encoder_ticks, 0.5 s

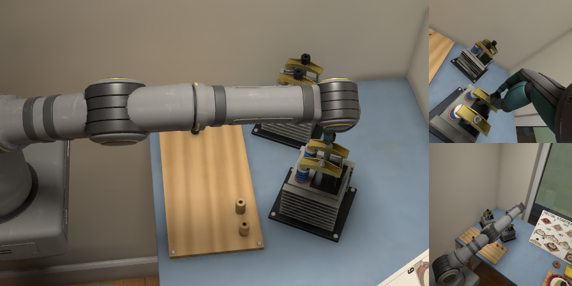R joints 22 65 38 39 0 66 -68, 651 14 181, 0 0 -100, 50 87 0, 5, tips 14 28 104, 13 52 106, 6 38 53. Torso joints 580. Base. Camera 355 -720 1071, 8 64 -77, 99 -12 0
2298,2786,2485,2494,2046,2802,1273,5,14,28,104,13,52,106,6,38,53,580,0,0,2048

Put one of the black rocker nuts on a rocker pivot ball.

2290,2798,2482,2480,2045,2803,1272,0,15,39,101,15,42,102,6,38,53,580,0,0,2048
